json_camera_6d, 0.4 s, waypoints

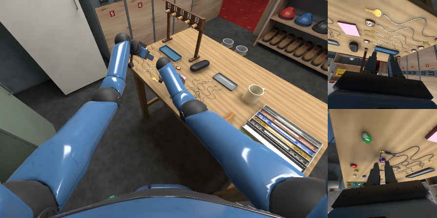R 119 -88 842, 54 58 61, 25 -80 54, 18. L -88 -316 856, 44 -3 90, -76 -55 36, 33. Camera 686, 0 -56 -83
{"right": {"position": [0.119, -0.088, 0.842], "rotation": [-0.806, 0.142, 0.575, 0.248, -0.801, 0.545], "gripper": 0.018}, "left": {"position": [-0.088, -0.316, 0.856], "rotation": [-0.481, 0.837, 0.262, -0.756, -0.547, 0.360], "gripper": 0.033}}

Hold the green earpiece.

{"right": {"position": [0.102, -0.093, 0.835], "rotation": [-0.871, 0.401, 0.282, -0.194, -0.811, 0.552], "gripper": 0.023}, "left": {"position": [-0.088, -0.316, 0.856], "rotation": [-0.481, 0.837, 0.263, -0.756, -0.547, 0.360], "gripper": 0.033}}
